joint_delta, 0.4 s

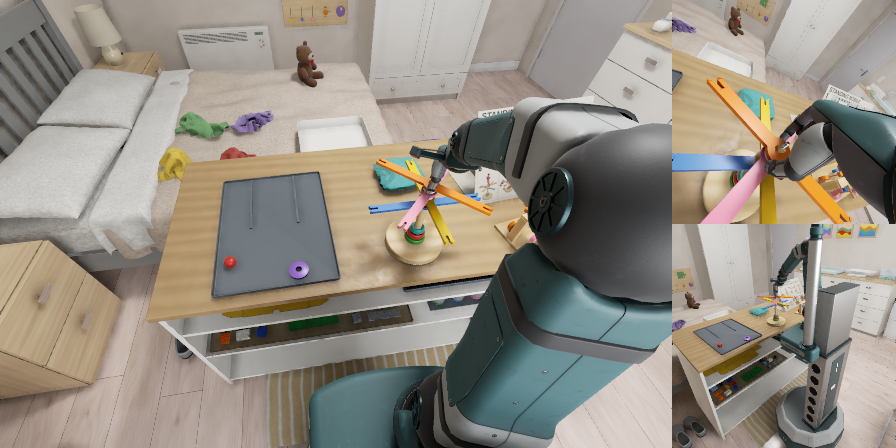R joints 17 4 120 17 13, 541 -120 1027, 8 12 -99, 89 -46 1, 23, tips 15 20 124, 15 72 125, 7 44 68. Torso joints 577. Base. Head -5 50. Camera 17 166 1525, 64 -6 -77, -10 -100 0

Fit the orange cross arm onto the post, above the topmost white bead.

R500499500500500511t500492500i500509500m500500502 B500500500 E500500
